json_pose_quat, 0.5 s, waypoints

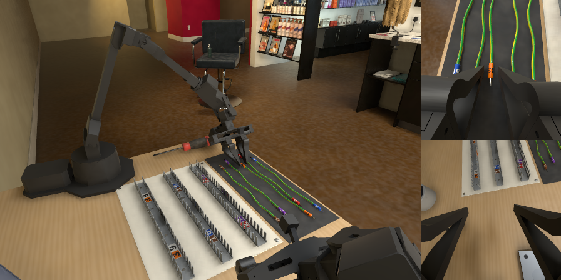R 311 -83 136, -18 65 -74, 98 11 -14, 66. L 482 369 11, 13 -62 -78, -98 -22 1, 20. Camera 170 -309 478, 27 85 -46, 95 -31 -3
{"right": {"position": [0.311, -0.083, 0.136], "rotation": [0.306, -0.641, -0.679, -0.188], "gripper": 0.066}, "left": {"position": [0.482, 0.369, 0.011], "rotation": [0.214, 0.736, -0.589, 0.256], "gripper": 0.020}}

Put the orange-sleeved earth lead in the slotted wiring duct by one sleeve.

{"right": {"rotation": [0.306, -0.641, -0.678, -0.188]}, "left": {"position": [0.483, 0.369, 0.011], "rotation": [0.212, 0.737, -0.588, 0.257], "gripper": 0.001}}
